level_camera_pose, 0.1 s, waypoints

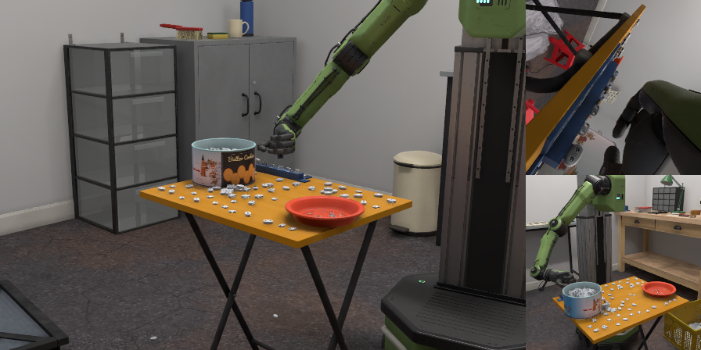R 5 381 1825, -74 6 -67, 67 1 -74, 4, tips 18 33 107, 18 61 108, 7 43 74, -10 40 66. Base. Camera 444, 0 24 97, 100 -1 0
R501595706426506433567501426004t500500500i500500500m500500500r500500500 B500500500

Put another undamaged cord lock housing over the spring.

R501595706425506434566501425005 B500500525
